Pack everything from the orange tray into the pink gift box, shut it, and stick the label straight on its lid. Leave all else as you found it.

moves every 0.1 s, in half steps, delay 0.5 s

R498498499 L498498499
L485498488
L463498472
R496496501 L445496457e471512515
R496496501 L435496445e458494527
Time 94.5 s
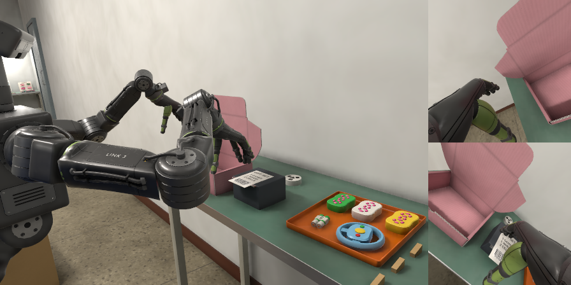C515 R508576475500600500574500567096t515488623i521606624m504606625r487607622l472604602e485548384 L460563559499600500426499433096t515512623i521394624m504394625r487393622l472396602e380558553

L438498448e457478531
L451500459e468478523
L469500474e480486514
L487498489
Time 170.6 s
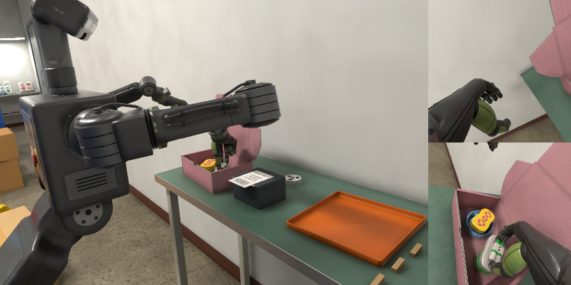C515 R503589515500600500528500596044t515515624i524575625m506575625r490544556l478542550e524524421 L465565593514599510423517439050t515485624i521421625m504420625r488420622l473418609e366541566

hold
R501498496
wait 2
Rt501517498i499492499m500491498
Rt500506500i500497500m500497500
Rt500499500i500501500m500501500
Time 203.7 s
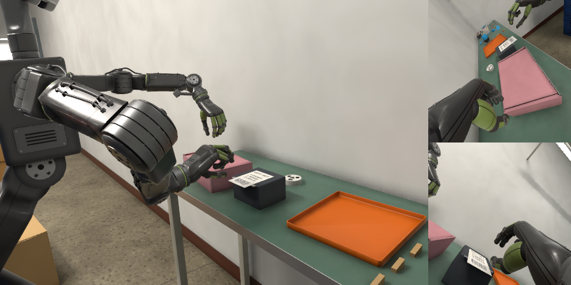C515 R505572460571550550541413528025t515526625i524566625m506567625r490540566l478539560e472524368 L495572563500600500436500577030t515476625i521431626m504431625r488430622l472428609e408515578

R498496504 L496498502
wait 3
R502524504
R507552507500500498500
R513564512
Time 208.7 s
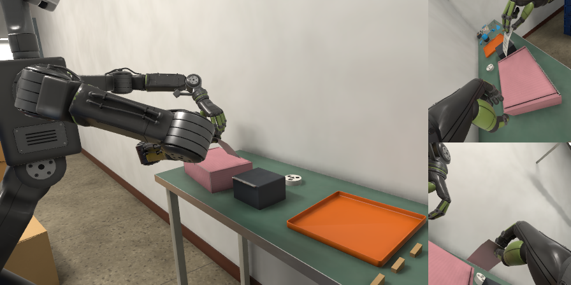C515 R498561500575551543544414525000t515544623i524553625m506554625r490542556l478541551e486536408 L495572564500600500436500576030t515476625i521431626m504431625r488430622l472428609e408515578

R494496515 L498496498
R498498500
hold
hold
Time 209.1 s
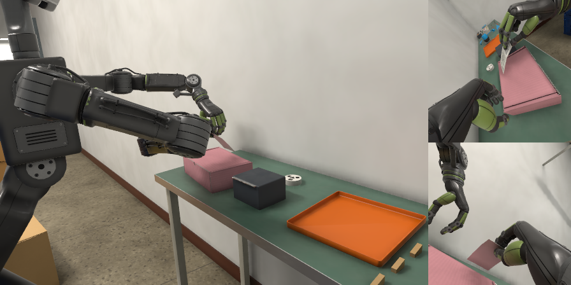C515 R495562522577551539545414523000t515544623i524553625m506554625r490543556l478541551e484541432 L495572564500600500436500576030t515476625i521431626m504431625r488430622l472428609e407515578

hold
hold
R500498496
R501498494
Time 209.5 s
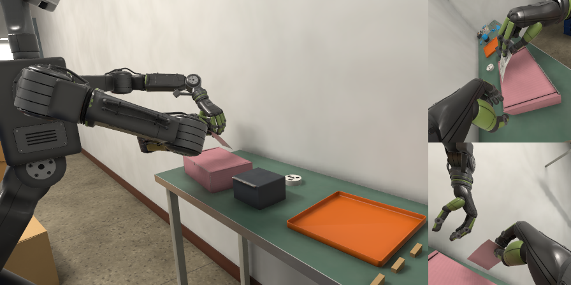C515 R493562528577551538545414523000t515544623i524553625m506554625r490543556l478541551e482542438 L495572564500600500436500576030t515476625i521431626m504431625r488430622l472428609e407515578

hold
hold
hold
R500514500504504500500
R502528502506508501500 L501498492
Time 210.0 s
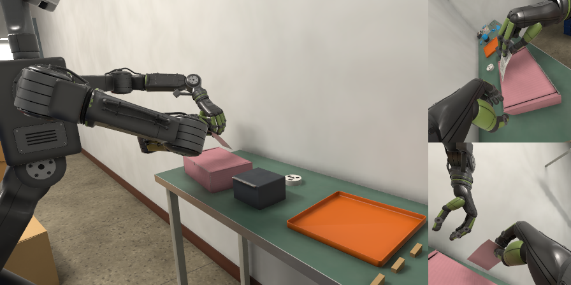C515 R494562528577551538545414523000t515544623i524553625m506554625r490543556l478541551e482542438 L495572564500600500436500576030t515476625i521431626m504431625r488430622l472428609e407515578

R498534500t503516493m499489494 L510500471
R494532497 L521504446
R489532493e489514505 L529506427e536498470
R487530490e490514503 L534508421
R485530488e490516501 L534506421
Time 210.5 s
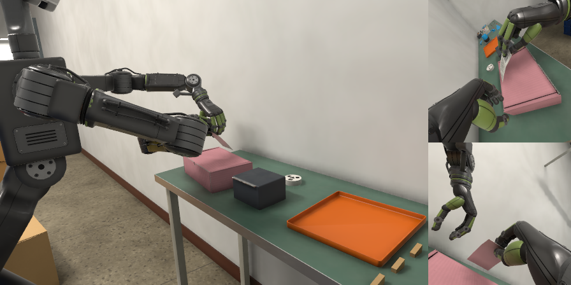C515 R494563528578550538546414521000t515544623i524553625m506554625r490543556l478541551e482543438 L495572564500600500436500576030t515476625i521431626m504431625r488430622l472428609e407515578

R483530490e490518501 L529508423500500500500
R483528492 L518516432
R483526492 L507524444
R489514495e489518495 L496526463
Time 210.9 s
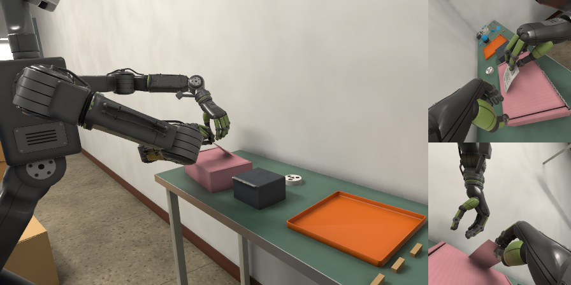C515 R493571528578550537546413519000t514543623i524553625m505554625r490543556l478541551e479548440 L499574554500600500436500577030t515476625i521431626m504431625r488430622l472428609e412515575

L494526479
L495524489500500500500
L495520495
L496510498
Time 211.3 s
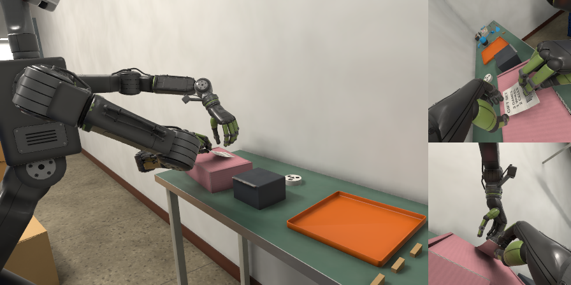C515 R490578526578550537546413519000t514543623i524553625m505554625r490543556l478541551e476552440 L505576538500600500436500577030t515476625i521431626m504431625r488430622l472428609e419516567

Rt503516494i497488495
hold
hold
Li501500499
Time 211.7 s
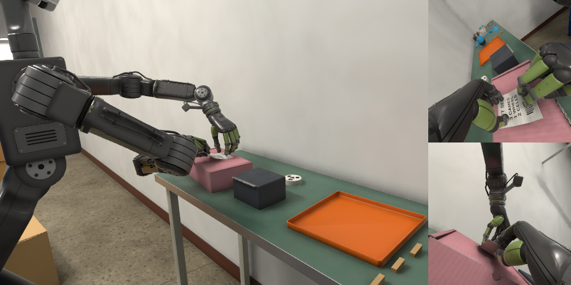C515 R488580525578550537546413519000t514543623i524553625m505554625r490543556l478541551e475554439 L505582532500600500436500577030t515476625i521431626m504431625r488430622l472428609e420519566

hold
hold
L500500498
hold
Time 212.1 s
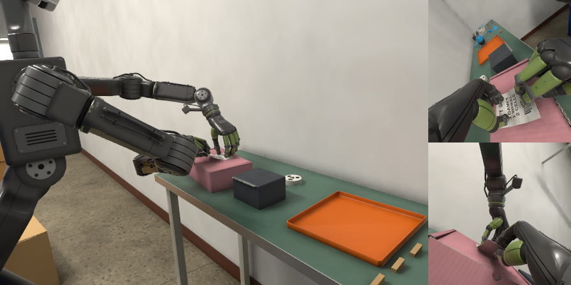C515 R488580525578550537546413519000t514543624i523553625m505553625r490543556l478541551e475554439 L505584532500600500436500577030t515476625i521431626m504431625r488430622l472428609e420520566

hold
hold
L498504500m499499500
L498510500
Lt499499499
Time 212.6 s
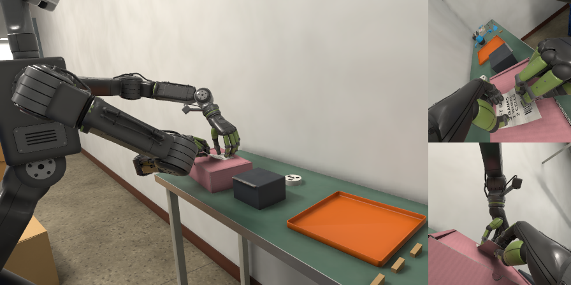C515 R488580525578550537546413519000t514543624i523553625m505553625r490543556l478541551e475554439 L505584532500600500436500577030t515476625i522431625m504431625r488430622l472428609e420520566

L496510500i499500501
Lt499498500m500498501
Lt500496500m501499501
Rt502512495i498491496m500493496 Lt500492499i500501499m501501500
Rt501504499i499497499m500497499 Li500502499
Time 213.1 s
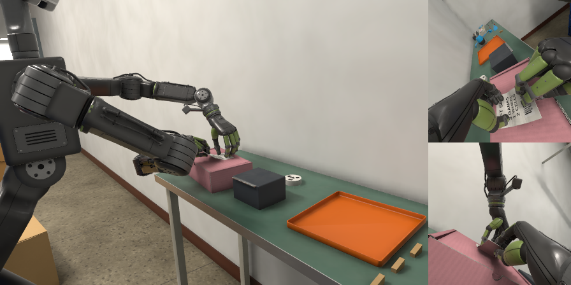C515 R488580525578550537546413519000t514543624i523553625m505553625r490543556l478541551e475554439 L505584532500600500436500577030t516476625i522431625m504431625r488430622l472428609e420520565

Rt500499500i500501500m500501500 L498510500t500495499
Rt500497500i500503500m500503500 Lt500498500i500500501
Rt500495500i500506500m500505500 Lt500501500
Rt501488500i500510500m500510500r500500503l500500503 Li500498501m500500501
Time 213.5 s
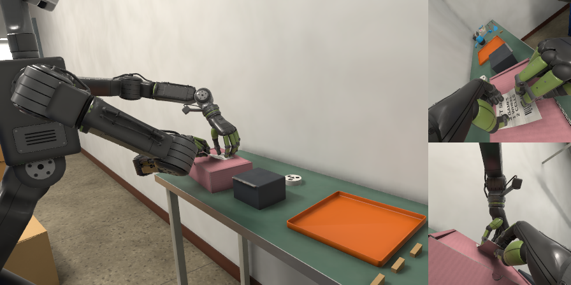C515 R488580525578550537546413519000t514543624i523553625m505553625r490543556l478541551e475554439 L505584532500600500436500577029t515476624i521432625m504431625r488430622l472428609e420520565

Rt501487500i500508500m501507500r500499504l500499503 Lt500501500
Rt501489500r500498507l501498506
Rt501493500m501501500r500499504 Lt500501501
Rt501497500r500500504l500500503
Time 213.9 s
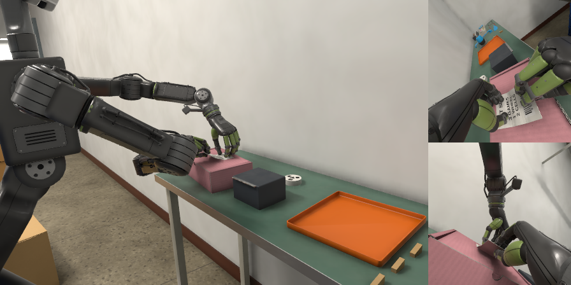C515 R488580525578550537546413519000t514541624i523554625m504554625r490543556l478541551e475554439 L505584532500600500436500577024t515472624i521433624m504432624r488430622l472428609e420520565

Rm501500500r500500502l500500502 Lt500502501m500498501
Rt501501500r500500502
Rt501502500i501500500r500500502
Rt501503500l501500501
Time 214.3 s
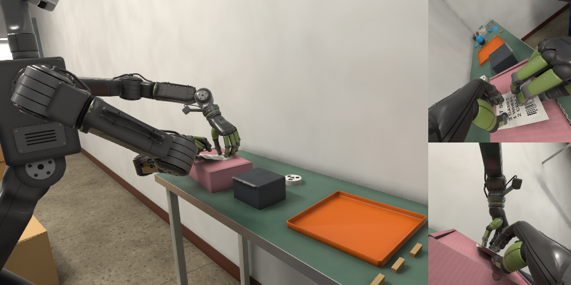C515 R488580525578550537546413519020t514528624i523563625m505563625r490541560l478540555e475554439 L505584532500600500436500577024t515473624i521434625m504432625r488430622l472428609e420520565

R498498500500500502500t501503500r500499501
R502498500495500511500t501503500
R504496500487498523500t501503500
R504494500485498526500
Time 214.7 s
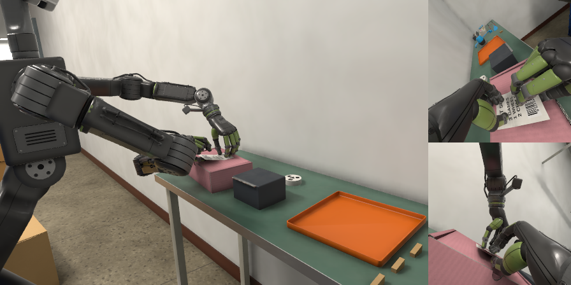C515 R488580525578550537546413519023t515525624i523563625m506563625r490541564l478539558e475554439 L505584532500600500436500577025t515473624i521434625m504432625r488430622l472428609e420520565

R504494502485498528500t501502500
R504494502485498528500e515480494
R502494500487496527500
R494496497489498521500
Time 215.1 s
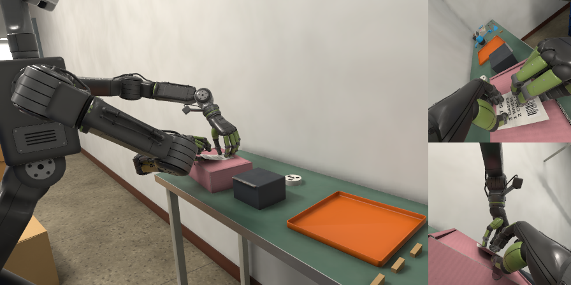C515 R488580525577552537548414519020t515528624i524563625m506563625r490541566l479539559e475554438 L505584532500600500436500577025t515473624i521434625m504432625r488430622l472428609e420520565

R485496494492498515500
R479496489495500509500t500499500
R479498487497500506500t499499500
R477498489498500504500
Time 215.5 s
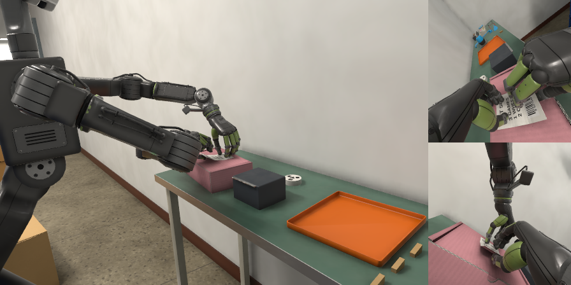C515 R489580525562572530565431530017t515531624i524563625m506563625r490540566l479539559e478550436 L505584532500600500436500577025t515473624i521434625m504432625r488430622l472428609e420520565

R479498489e500500502
R487498492500500502500e502496502
hold
hold
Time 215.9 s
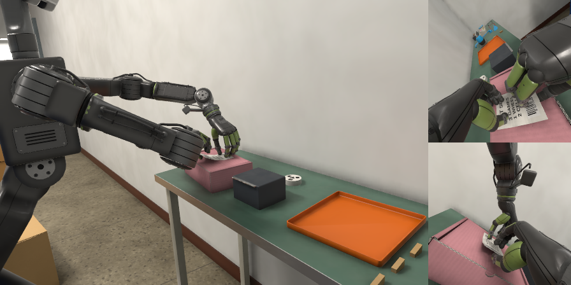C515 R486580524553581526573442535017t516531624i524563625m506563625r490540566l479539559e479549435 L505584532500600500436500577025t515473624i521434625m504432625r488430622l472428609e420520565

hold
hold
hold
R498500502
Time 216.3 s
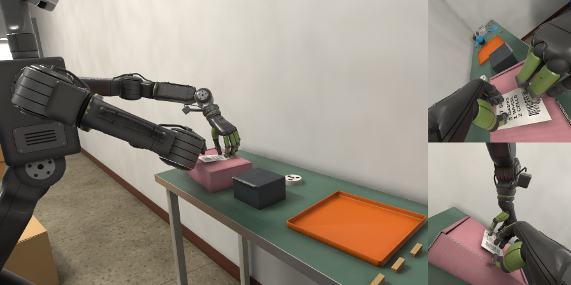C515 R482580522551583525574444536017t515531624i524563625m506563625r490540566l479539559e479549435 L505584532500600500436500577025t515473624i521434625m504432625r488430622l472428609e420520565

hold
hold
hold
R478502483503500492500
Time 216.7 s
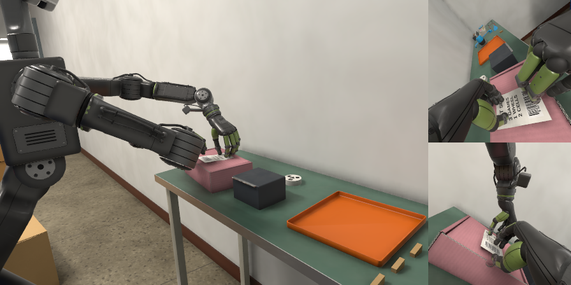C515 R482580522550583525574444536017t515531624i524563625m506563625r490540566l479539559e479549435 L505584532500600500436500577025t515473624i521434625m504432625r488430622l472428609e420520565

R455508469506500487500
R446518463508500485500
R451528468508502485500
R474546481505502491500e466550482
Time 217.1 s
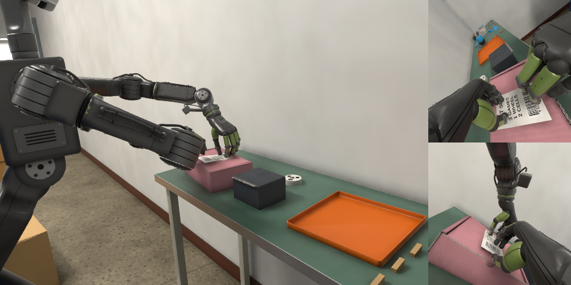C515 R482580522550583525574444536017t515531624i524563625m506563625r490540566l479539559e479549435 L505584532500600500436500577025t515473624i521434625m504432625r488430622l472428609e420520565

R498558496500500496500e461554471 L494508499
R514552504 L479510491
R517530508 L464510484
R509512505 L454510478e477490527
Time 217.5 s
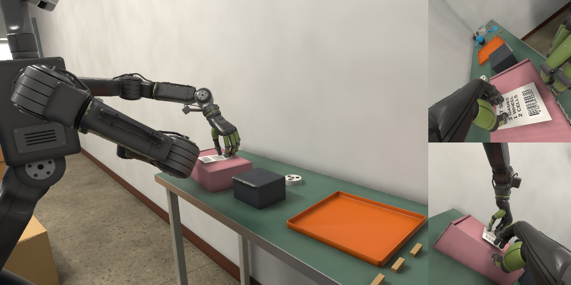C515 R473583516558576529569435533017t515531624i524563625m506563625r490540566l479539559e476554434 L505584532500600500436500577025t515473624i521434625m504432625r488430622l472428609e420520565

L450512476e477488525
R504500500m500504502 L452512476t502502500e477492523
L454510478e482492520
Rm500505502 L454510478
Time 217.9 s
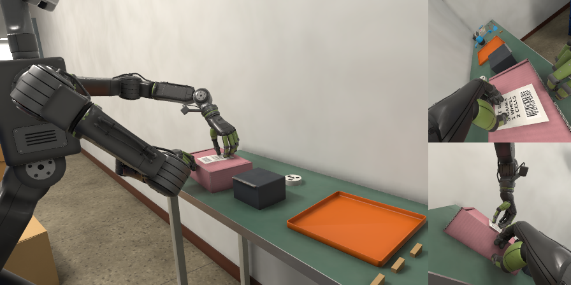C515 R473594516560574529567433532017t515531624i524563625m506563625r490540566l479539559e470563430 L503584531500600500436500576026t514473624i521433625m504432625r488430622l472428609e419520567

Rm500505502 L458510481
L471510487
Rm501506502
Rm501506502
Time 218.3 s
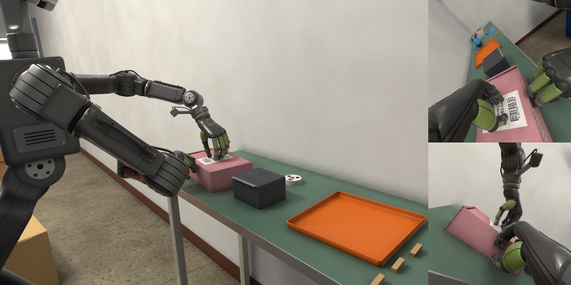C515 R474595516561574529567433532016t515531624i524563625m506561624r490540566l479539559e469563430 L494584526501600500436500576027t514474624i521432625m504431625r488430622l472428609e414517572

Rm501507502
hold
Rt500497500i500502500m500510502
R489490489t500485500i500514500m500524501 L495486505t501506501i500494501m500494501r500495501l500495500
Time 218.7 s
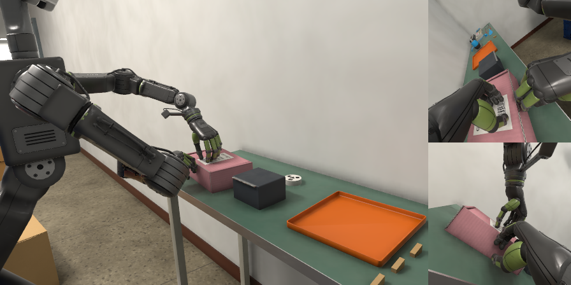C515 R474595516561574529567433532016t515531624i524563625m506561625r490540566l479539559e469563430 L488585523501600500436501576028t514475624i521432625m504431625r488430622l472428609e410515576

R471478470t500474500i499522501m500534500 L493456511t500521502i500481502m500480502r500481503l499483499
R477456459t500466500i500534500m499541496e491514459 L490440537498492498500t500530501i500468500m500472502r500471501l499473495e471466525
R502432452t500473499i500528499m500529497e489516436 L480446570497484496500t500530498i500470498m500470499r500472499l499475493e447472538
R528422453498498504500i500517498m500512499e503500428 L475458594495482493500l501484494e434488545
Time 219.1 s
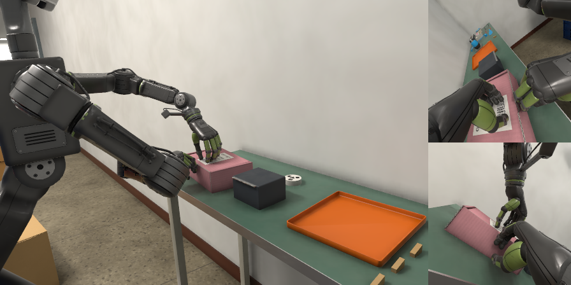C515 R474595516561574529567433532017t515531624i524563625m506562625r490540566l479539559e469563430 L488585523501600500436500577028t514475624i521432625m504431625r488430622l472428609e410515576

R547424459493492511500t500492498i500508498m500500501e526472435 L476466600495482495500i500493498r500491498e433496538
R558436469488488517500e543448443 L478468602495480495500t500503499e436498533
R559450475485486520500m500498501e547436447 L478470600497480496500e438500529
R559460479485484524500 L480474584497482496500e449500522
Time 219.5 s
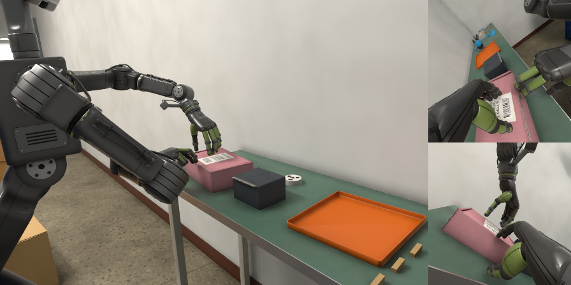C515 R471588509560574529567433532082t515500625i524593627m506602624r490540566l479539559e468565426 L487576529501600499433501574077t515499626i521406627m504408628r488407624l471406607e407510579

R559462481485484526500t500499500e518456468 L484480565497486496500e462500514
R559462481485484524500e529434457 L489486539498492498500
R555466478485482524500e533416458 L494494513
R551464482487486523500
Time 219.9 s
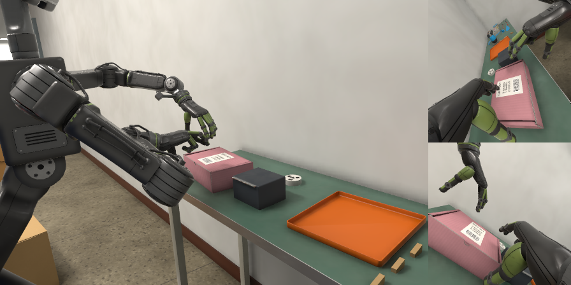C515 R481574501551582527571442541096t515489623i524606624m506607625r490540566l479539559e473560411 L482569551506600496423507563096t515512623i521395624m504394626r488394622l472396602e392508588

R536476486490490519500
R521484492495494509500
hold
hold
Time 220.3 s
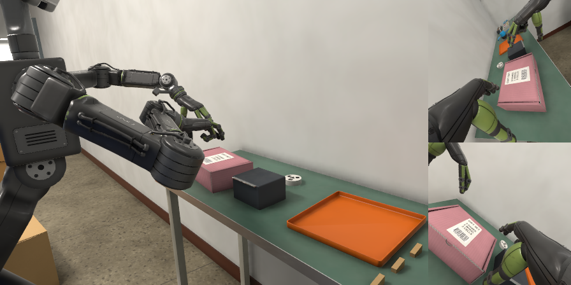C515 R492567498534591522574460554096t515488623i524606624m506606625r490540566l479539559e480546401 L479566564508599494418510556096t515512623i521394624m504394625r488394622l472396602e383508591

R496498498500500500500
hold
hold
hold
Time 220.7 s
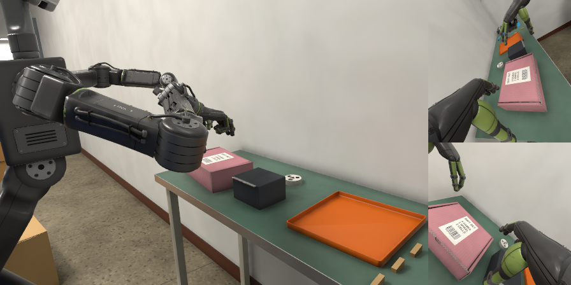C515 R501562495520596517573474563096t515488623i524606624m506606625r490540566l479539559e484535396 L479565564508600494418510556096t515512623i521394624m504394625r488394622l472396602e383508591

hold
hold
hold
hold
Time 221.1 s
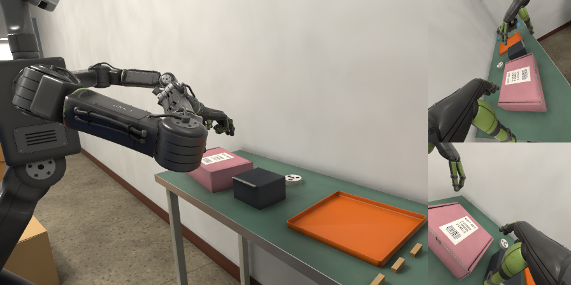C515 R500562495520596517573474563096t515488623i524606624m506606625r490540566l479539559e484535395 L479565564508600494418510556096t515512623i521394624m504394625r488394622l472396602e383508591

hold
hold
hold
hold
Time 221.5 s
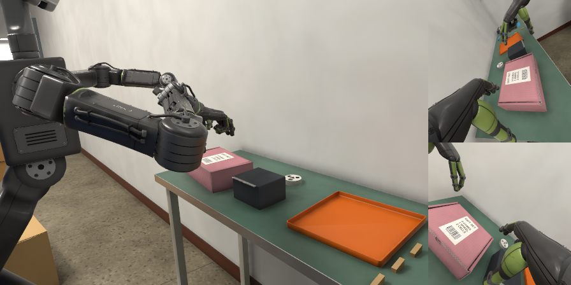C515 R500562495520596517573474563096t515488623i524606624m506606625r490540566l479539559e484535395 L479565564508600494418510556096t515512623i521394624m504394625r488394622l472396602e383508591

hold
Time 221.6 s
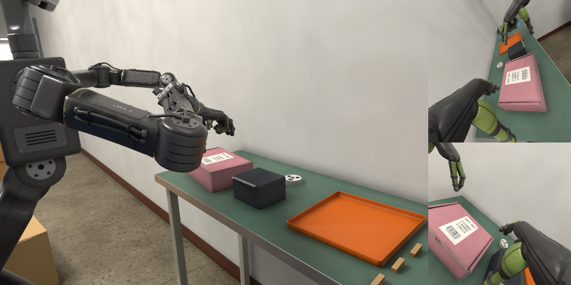C515 R500562495520596517573474563096t515488623i524606624m506606625r490540566l479539559e484535395 L479565564508600494418510556096t515512623i521394624m504394625r488394622l472396602e383508591

hold
hold
hold
hold
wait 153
done
